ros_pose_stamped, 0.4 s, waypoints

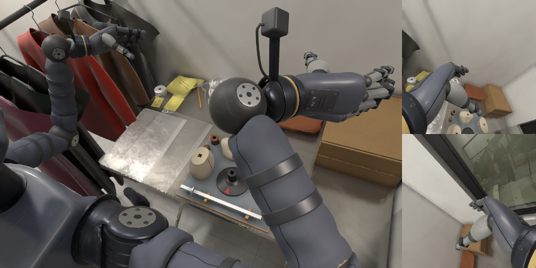R 406 -492 708, 95 -11 -29, -13 -99 -6, 96, tips 15 -12 123, 21 106 124, 4 106 125, -13 107 122, -28 104 102. L 586 71 572, 20 -90 -39, -98 -21 -2, 96, tips 15 12 123, 21 -106 124, 4 -106 125, -13 -107 122, -28 -104 102. Base. Camera -7 -449 1005, 55 34 -76, 37 -92 -14
right_pose: {position: {x: 0.4063, y: -0.4915, z: 0.7077}, orientation: {x: 0.799, y: -0.070, z: 0.597, w: 0.016}}
right_gripper: {position: 0.0960}
right_thumb: {thumb_x: 0.0149, thumb_y: -0.0120, thumb_z: 0.1231}
right_index: {index_x: 0.0211, index_y: 0.1056, index_z: 0.1242}
right_middle: {middle_x: 0.0039, middle_y: 0.1063, middle_z: 0.1253}
right_ring: {ring_x: -0.0125, ring_y: 0.1067, ring_z: 0.1216}
right_little: {little_x: -0.0282, little_y: 0.1043, little_z: 0.1022}
left_pose: {position: {x: 0.5857, y: 0.0712, z: 0.5724}, orientation: {x: 0.646, y: -0.527, z: 0.434, w: 0.341}}
left_gripper: {position: 0.0960}
left_thumb: {thumb_x: 0.0150, thumb_y: 0.0120, thumb_z: 0.1231}
left_index: {index_x: 0.0211, index_y: -0.1056, index_z: 0.1242}
left_middle: {middle_x: 0.0040, middle_y: -0.1062, middle_z: 0.1253}
left_ring: {ring_x: -0.0126, ring_y: -0.1069, ring_z: 0.1215}
left_little: {little_x: -0.0281, little_y: -0.1044, little_z: 0.1022}
base: {forward: 0.0000, left: 0.0000, turn_left: 0.000}

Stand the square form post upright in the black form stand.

right_pose: {position: {x: 0.4048, y: -0.4920, z: 0.7083}, orientation: {x: 0.799, y: -0.070, z: 0.597, w: 0.016}}
left_pose: {position: {x: 0.5847, y: 0.0702, z: 0.5729}, orientation: {x: 0.647, y: -0.527, z: 0.434, w: 0.341}}
base: {forward: 0.0493, left: -0.0048, turn_left: -0.200}
